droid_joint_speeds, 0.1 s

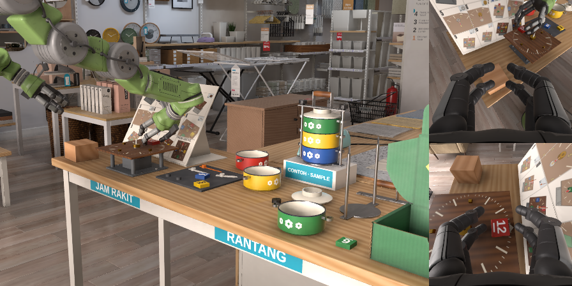R joints 8 44 17 12 80 -91 17, 685 -90 100, 17 76 -63, 98 -22 0, 54, tips 18 -35 146, 18 35 147, -18 35 147, -18 -35 146. L joints 24 -26 73 58 81 -104 55, 559 205 197, 53 -59 -62, -74 -67 0, 21, tips 18 18 147, 18 -18 147, -18 -18 147, -18 18 147. Torso joints 761. Base. Camera -661 -1199 462, 82 52 -22, 54 -84 0

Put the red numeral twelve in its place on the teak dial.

[-0.01, -0.31, 0.54, -0.02, 0.02, -0.15, 0.23, 0.62, 0.000, 0.051, 0.000, 0.000, -0.042, 0.000, 0.000, -0.049, -0.001, 0.000, 0.043, 0.002, 0.00, -0.01, 0.00, 0.01, 0.00, 0.00, 0.00, 0.83, 0.000, 0.000, 0.000, 0.000, 0.000, 0.000, 0.000, 0.000, 0.000, 0.000, 0.000, 0.000, 0.000, 0.000, 0.000, 0.00]
